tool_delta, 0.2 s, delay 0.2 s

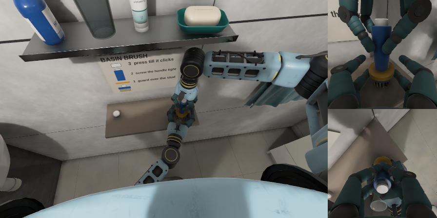R 83 504 324, -1 100 0, 84 1 -54, 2, tips 18 -9 130, 19 9 132, -19 14 131, -19 -13 131. L 84 559 317, 28 12 95, 96 0 -28, 70, tips 19 43 131, 19 -43 132, -19 -32 134, -19 29 132. Base. Camera 1503, 0 86 51, 100 0 0

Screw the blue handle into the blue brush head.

R500500500500500512498t500508497i500486493m500487495r500515494 L500500500500500500501t500500500i500500500m500516497r500486498 B500500500
